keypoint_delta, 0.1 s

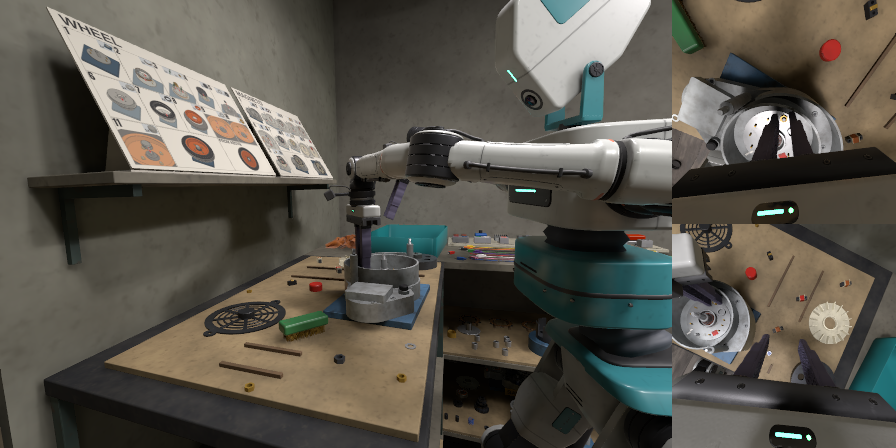R 169 90 1016, -37 93 2, 4 0 100, 54. L 66 211 812, 0 100 0, -27 0 96, 19. Base. Camera 1153, 0 11 99, 100 3 0

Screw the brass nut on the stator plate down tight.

R500500500 L500500500483500490517500511 B500500500
